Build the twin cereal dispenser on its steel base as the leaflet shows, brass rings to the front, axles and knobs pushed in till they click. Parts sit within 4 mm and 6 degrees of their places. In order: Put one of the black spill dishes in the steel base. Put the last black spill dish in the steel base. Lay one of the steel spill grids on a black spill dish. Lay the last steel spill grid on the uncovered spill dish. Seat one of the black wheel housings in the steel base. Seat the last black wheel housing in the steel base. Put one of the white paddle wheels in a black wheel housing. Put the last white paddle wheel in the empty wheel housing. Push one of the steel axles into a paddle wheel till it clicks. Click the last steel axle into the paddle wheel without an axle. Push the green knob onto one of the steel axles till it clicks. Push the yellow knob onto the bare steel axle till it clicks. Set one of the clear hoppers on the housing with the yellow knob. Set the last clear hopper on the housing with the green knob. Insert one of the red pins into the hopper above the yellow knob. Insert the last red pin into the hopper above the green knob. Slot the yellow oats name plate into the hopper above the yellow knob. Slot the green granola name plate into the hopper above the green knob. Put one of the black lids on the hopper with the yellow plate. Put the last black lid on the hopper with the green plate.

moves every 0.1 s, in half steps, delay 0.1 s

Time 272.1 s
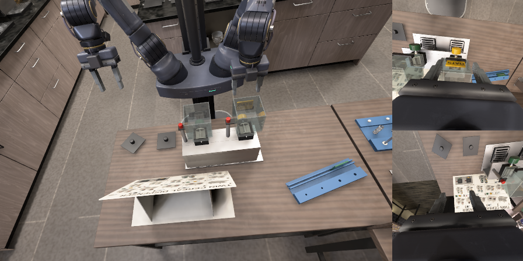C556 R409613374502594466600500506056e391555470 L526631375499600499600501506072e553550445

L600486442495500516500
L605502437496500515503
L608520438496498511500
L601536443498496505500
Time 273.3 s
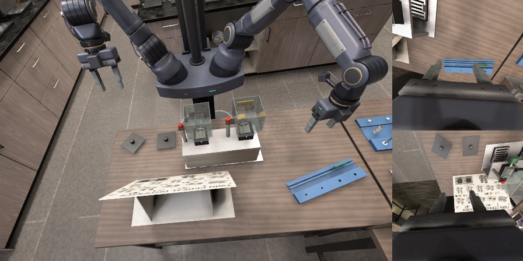C556 R409613374502594466600500506056e391555470 L587656343490599496596511524075e565568416

L584584467502484495500
L584588467503488492500
L578588468503494492500
L573586471502498490500
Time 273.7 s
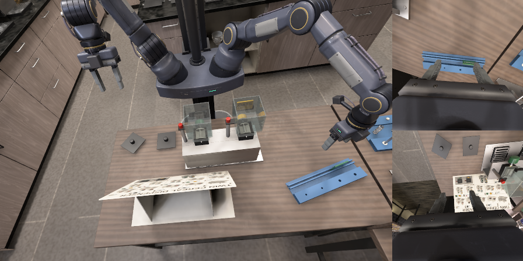C556 R409613374502594466600500506056e391555470 L605674336494600498594506534078e572586403

L557572476502500490500
L543554483501502493500
L526532489500502496500
L515520495501502497500
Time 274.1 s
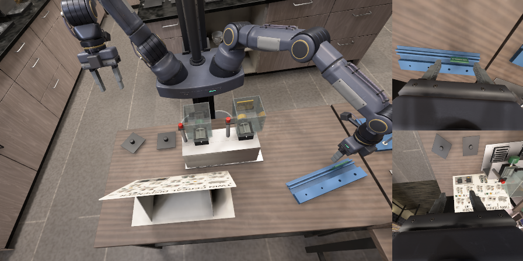C556 R409613374502594466600500506056e391555470 L616688331499600500594501533078e576605395

L505508497
hold
hold
L499498503
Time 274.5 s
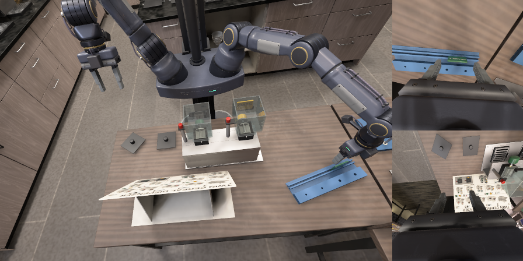C556 R409613374502594466600500506056e391555470 L618690330500600500595500533078e577610394

L501502502
L500524500499500498500
L500548500
L499560503499498498500
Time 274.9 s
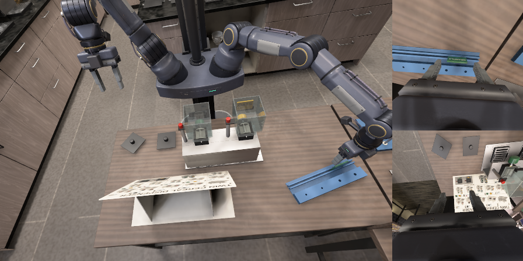C556 R409613374502594466600500506056e391555470 L618695330500600500595500532078e577613394

L499552503
L498540501
L500526500498500501460
L499514503500500500460
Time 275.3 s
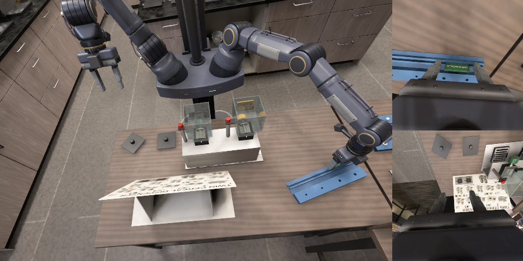C556 R409613374502594466600500506056e391555470 L618704330500600500594500533078e578619393

L499504503500500500460
L498498501499500498460
L499498503500500500460
L499498503500500500490
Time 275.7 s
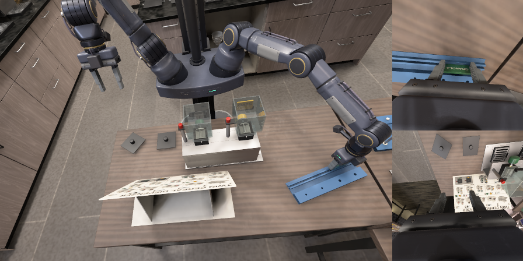C556 R409613374502594466600500506056e391555470 L618705330501600499594499533059e578619393

L499500503500500500490
L498498501500500500490
hold
hold
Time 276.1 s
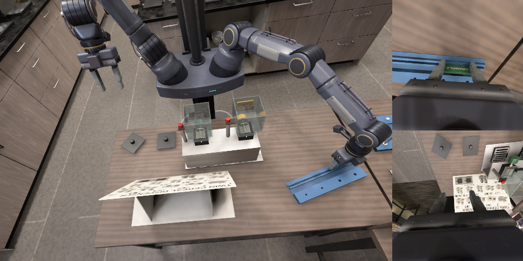C556 R409613374502594466600500506056e391555470 L618705330501600500594500533059e578620393

L499498503
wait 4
L497498504
hold
hold
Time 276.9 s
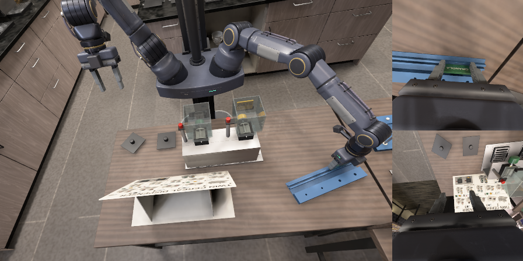C556 R409613374502594466600500506056e391555470 L618705330500600500594500533059e578619393

hold
R506524504503500501500 L499480503
R515554504507500501497 L499464503
R523586506511500499500 L498452501
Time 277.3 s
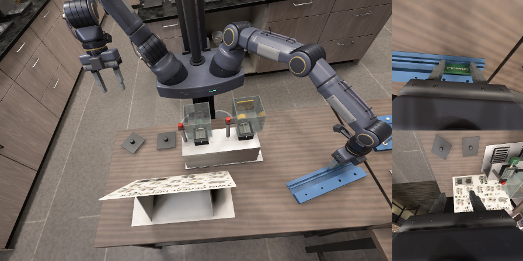C556 R410616374501594467600500506056e391555470 L618703330501600500594500533059e578618393

R530606507513500500500 L494454505
R533616508513500500500 L479448521498500501500
R533618508516500501497 L460442542497502504500
R533620508516500501500 L437436562498502505500
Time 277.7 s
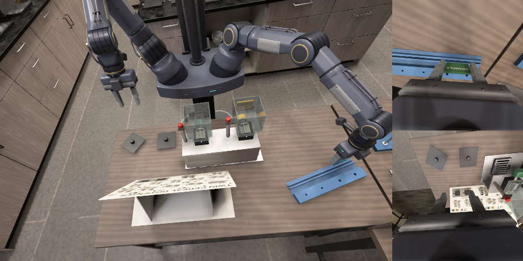C556 R417638375501597477600500506050e396552461 L615693333500600499594500533059e577608395

R533618508515500499500 L422440577500502509500
R533618508513502500500 L412444584498500510500
R533616508513502500500 L410448584498500510500
R532616506513500500500 L405448583497502508500
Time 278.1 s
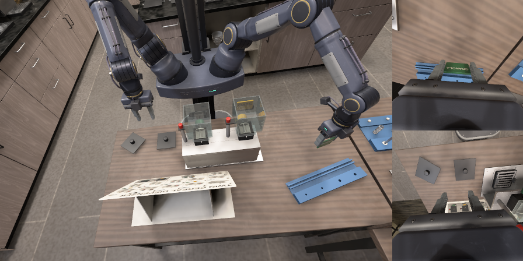C556 R425666376500599489600500505050e409550433 L597680350494600496594506532059e572577411

R532610506513500500497 L404448581496504506500
R528594506512500501497 L400446578494506505500
R521570505509500500500 L399448575494506505500
R513544503506500499500 L396448569493506504500
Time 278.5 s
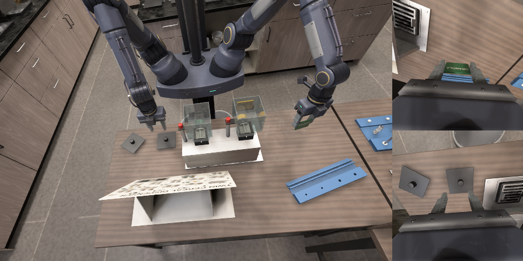C556 R430685377500600498600501505050e418556415 L579671364491599493595511529059e566564424

R508526503504500498497 L395450563492508502500
R504512503500500500497 L391448558492508502500
R501504502 L386448554492508502500
L383448544494508501500
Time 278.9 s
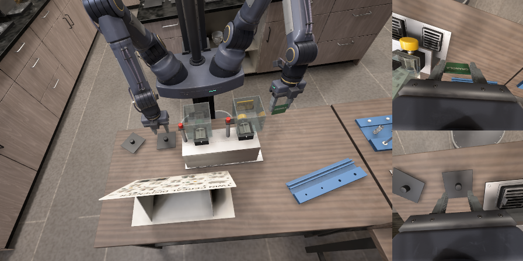C556 R432690377500600500600500505047e420560408 L557660377490599487596513524059e560553443

L383450533496508502500
L379450522501506502500
L377452512503506501500
L375456499506506499500
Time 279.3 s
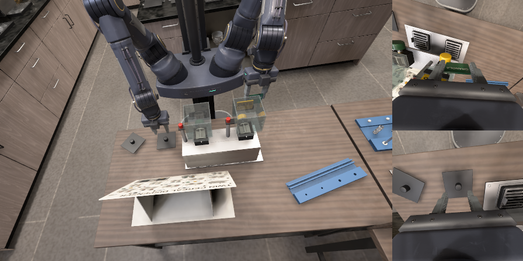C556 R432690377500600500600500505047e421560408 L533650383489598486597514519059e557550455

L371462488508506498500
L375470477509508496500
L377474472508508494500
L377480467509510491500
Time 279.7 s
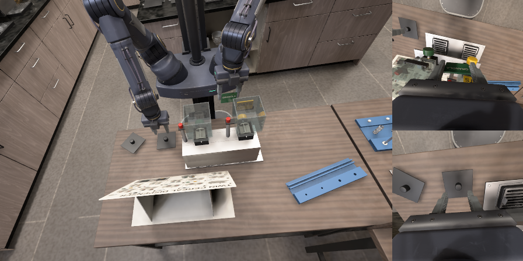C556 R432690377500600500600500505047e421560408 L507643380491599492598510514059e552550446

L380484465508510489500
L399490467506510490500
L425492475505508493500
L452496484504506496500
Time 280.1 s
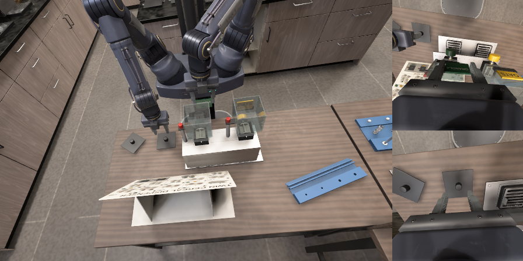C556 R431690377500600500600500505047e421560408 L484640373498600498600502508059e538552428

L471496490
L487498495
L498498501500500500500
hold
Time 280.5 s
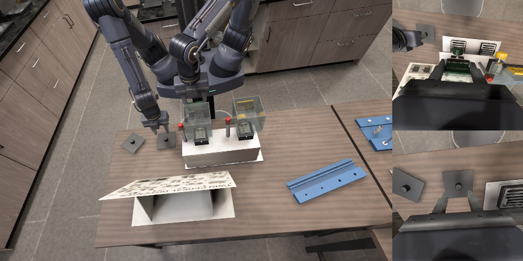C556 R431690377500600500600500505047e421560408 L479640371500600500600500506059e532554423

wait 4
R498498501 L503500501
hold
hold
hold
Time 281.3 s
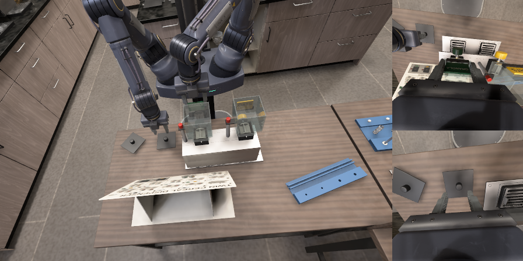C556 R431690377500600500600500505047e420560408 L479640371500600500600500506059e532554423

L504500498498502492500
L504502496497502484500
L502504495497500484500
L501504497496500488500
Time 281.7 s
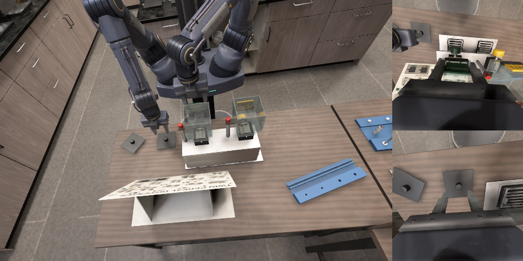C556 R431690377500600500600500505047e421560408 L480640370507600499600493505059e530555422

L502508499
L501514502
L496512502
L492504502499500503500
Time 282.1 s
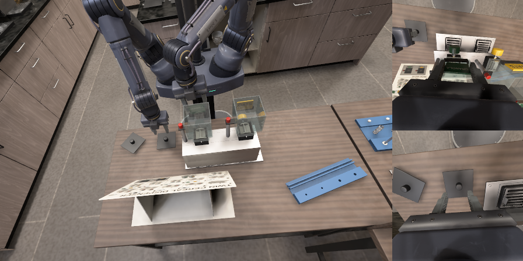C556 R431690377500600500600500505047e421560408 L480643369510599498599490506059e527555421

L496504500502500513500
L503508501503500521500
L506514504503500516500
L507518505
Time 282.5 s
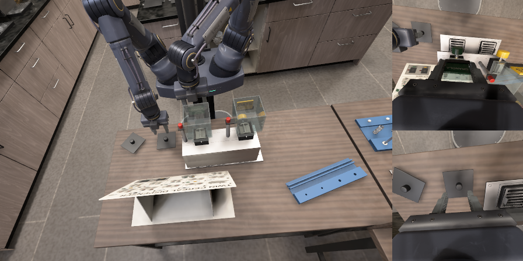C556 R431690377500600500600500505047e421560408 L479644369501600499600499505059e530556420

L504514507
hold
L502502504
hold
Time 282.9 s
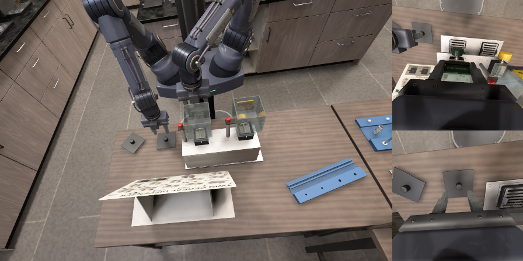C556 R431690377500600500600500505047e421560408 L480646370500600499600500506059e531556420

R503502501 L502502504502500499513
R505520502500498500500 L502500504
R507538501502496499500 L501500502
R505552502
R504554500500498500500 L501498502
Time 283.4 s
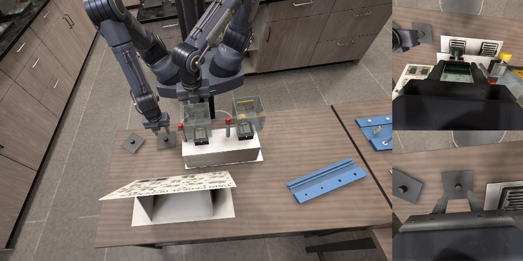C556 R432696377500600501600500506047e423565401 L480646370501600500600499506072e531556420

R503546501
R501538502
R501528502
R501520502499500498460
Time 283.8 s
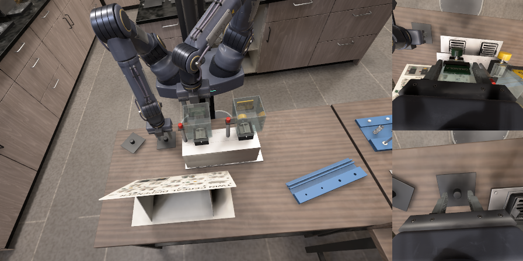C556 R432704377500600501600500507047e425570396 L480646370501600500600499506072e531556420

R501510502500500500460
R499504503500500500460
hold
R501498502500500500460
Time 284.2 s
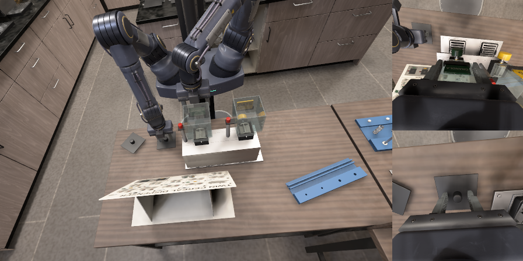C556 R432707377500600501600500507037e426572393 L480646370501600500600499506072e531556420

R501498502500498500470
hold
hold
hold
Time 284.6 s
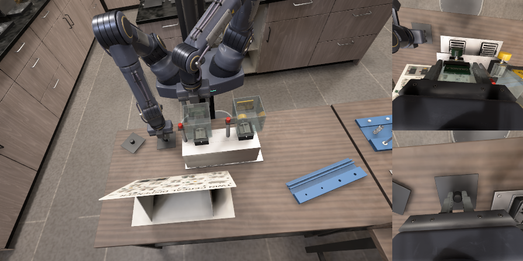C556 R432707377500600501600500508021e425572393 L480646370501600500600499506072e531556420

hold
R503472501 L500472509
R503442501 L500444518
R508410503500502500500 L508422525498500501500
R513390500 L525422528498500501507
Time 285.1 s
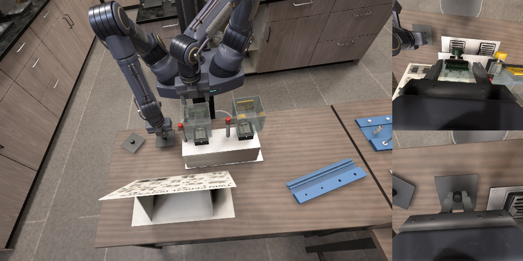C556 R433700377500600501600500508021e424568398 L480639372501600500600499506072e532554423

R519376497500502500500 L565436524495500503500
R521376498500502500500 L603460518491498504517
R523376497 L626470516488498504500
R525374497499502498500 L632470515487498500510
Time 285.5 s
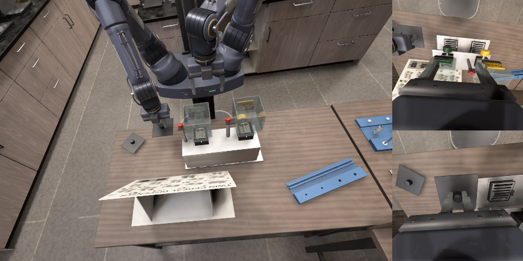C556 R437671376501600500600499506021e417553423 L498626376498600494600502506089e547550440

R528374497501504497500 L630470514486500498500
R530374497 L631468513485500496510
R536380496500504500500 L629470512485498496500
R544380494500504500500 L631472511483496497500
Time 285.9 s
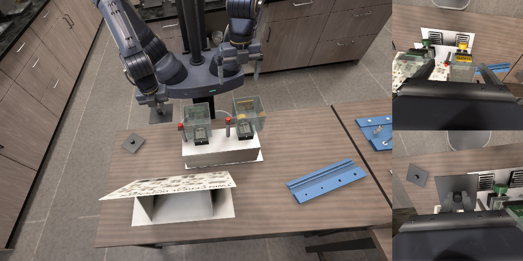C556 R442649375502600500600498504021e412549434 L522621378499599484600502506108e555550455

R556384492503504501500 L629472512481498498500
R569396491503506501500 L622470513480500496500
R590422487503508501500 L603474514484502495500
R608450484503510501500e566500463 L578480513487502495500
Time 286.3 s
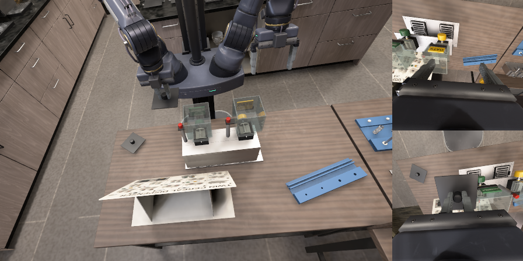C556 R455626373501600501600499500021e413548438 L548615381500596471600502507108e560552473

R620476481503508501500 L548486507491502495500
R624490479504508500500 L529490506494500496500
R624498477 L514494502
R625502474504502498500
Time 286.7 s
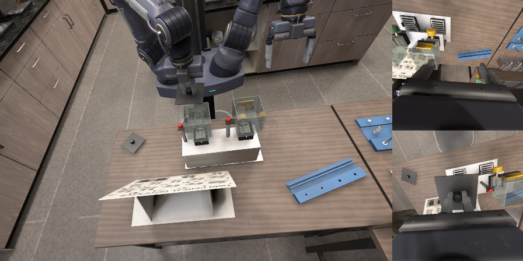C556 R479621369500600504600500494021e428549429 L558613382502594466600500506108e560553480

R624504475501498497500
R623508473499494498500
R621512474496490500500
R613516476494488501500
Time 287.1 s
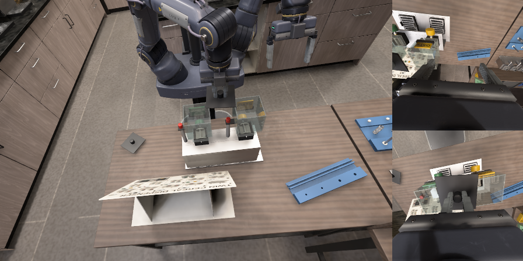C556 R505623363501600505600500496021e448556418 L558613382503594466600500506108e560553480

R590516480493488499500
R566512485495490498500
R542506490496492500500
R524504495
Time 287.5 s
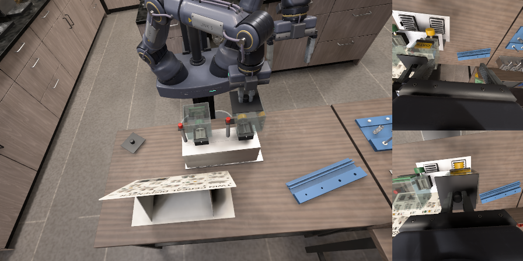C556 R523626359500600501600500504021e464567412 L558613382503594466600500506108e560553480

R511502499
R501500502499500498500
hold
hold
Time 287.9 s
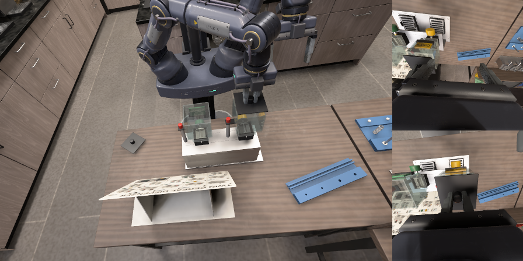C556 R526626358500600500600500505021e467569411 L558613382502594466600500506108e560553480

R498498501
hold
L495498503
hold
hold
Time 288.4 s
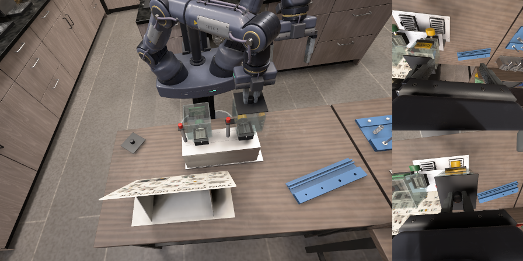C556 R526626358500600500600500505021e467569411 L558613382502594466600500506108e560553480

hold
R494500501496498504500
R493502499492496506500
R494502501492496506500
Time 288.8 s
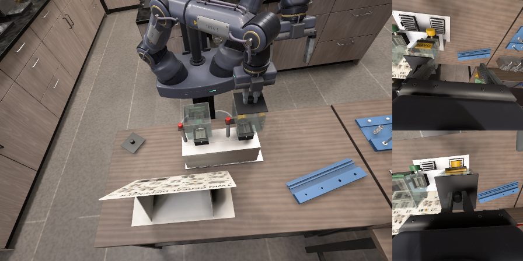C556 R525627358499600499600501506021e467569411 L558613382502594466600500506108e560553480

R494502501494498505500
R496506502
R497512504498500501500
R502510508
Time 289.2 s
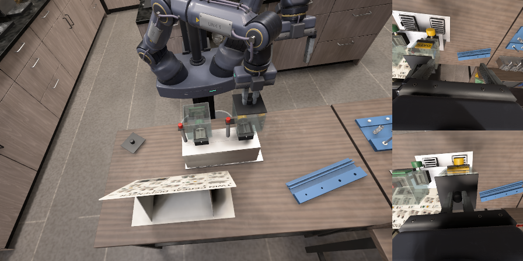C556 R525628358495600495600505508021e468569412 L558613382502594466600500506108e560553480

R505504511
R504504507506500495500
R499510503511500490500
R492510497509500491500
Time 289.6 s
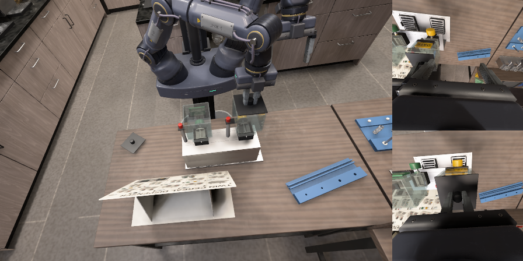C556 R526630359497600497600503508021e467569411 L558613382502594466600500506108e560553480

R491506500
R495502503
R497504504
hold
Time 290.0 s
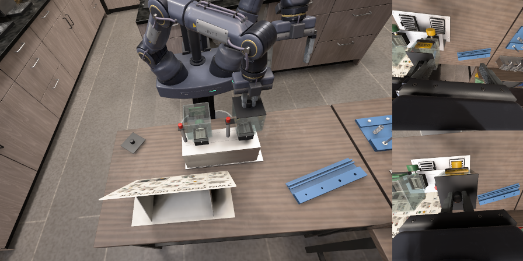C556 R525632359500600500600500508021e466569411 L558613382502594466600500506108e560553480

hold
R496500502500500500518
R496498502
hold
hold
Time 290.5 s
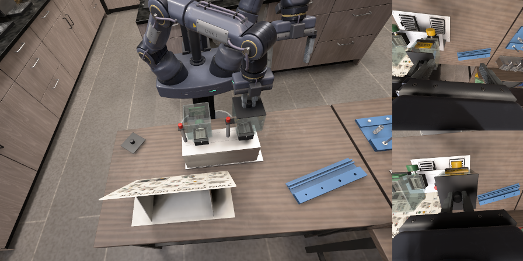C556 R525632359500600500600500508021e466569411 L558613382502594466600500506108e560553480

R499498503
hold
hold
hold
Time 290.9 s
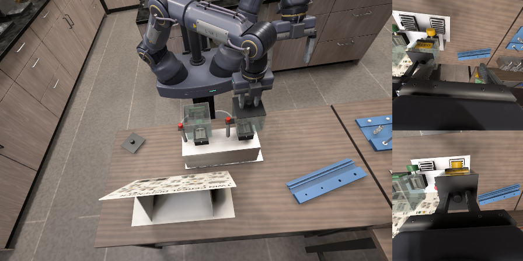C556 R525632359500600500600500508039e466569411 L558613382502594466600500506108e560553480

hold
hold
R496498502
R495498503
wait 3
R497474504
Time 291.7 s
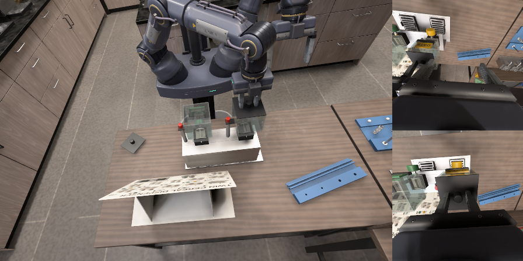C556 R525632359500600500600500508039e466568411 L558613382502594466600500506108e560553480

R493452504
R474446511502500499500
R451458518506500499500
R426476526512500496500
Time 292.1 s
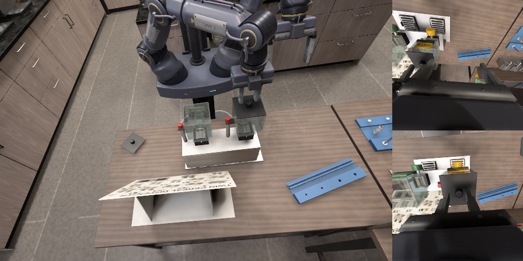C556 R522624360500600501600500508039e462565412 L558613382502594466600500506108e560553480

R410494531514500497500
R391506536516500497500
R382514541517500498503
R378522542517500498500
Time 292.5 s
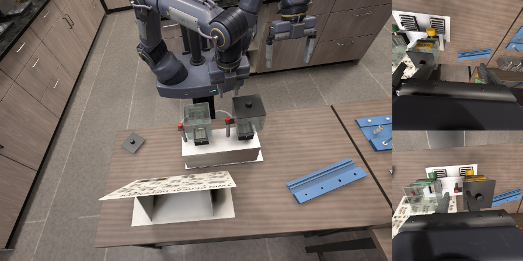C556 R502623366503599511600496508039e444556416 L558613382502594466600500506108e560553480

R376528543516500501504
R376536539514502502500
R379542535512502501500
R383548529505504502500
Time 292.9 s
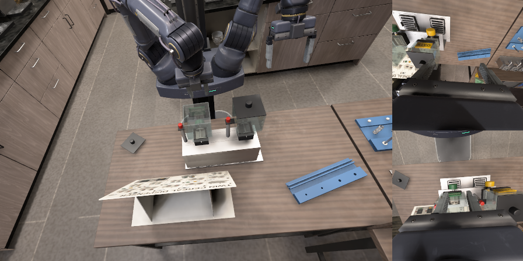C556 R480629373503598520600495507043e431553421 L558613382502594466600500506108e560553480

R384554522499504503500
R386558514493506504500
R387562507488506504504
R389566501484508503500
